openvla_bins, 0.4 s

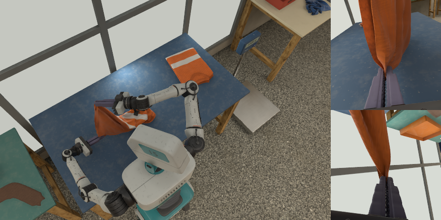R -359 -36 1358, -95 0 31, -22 67 -70, 3. L -433 179 1743, 68 -40 62, 68 66 -31, 5. Base. Camera 1684, 3 -49 -87

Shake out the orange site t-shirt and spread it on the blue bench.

136 113 123 116 125 143 1 124 114 99 132 107 128 8 128 128 128
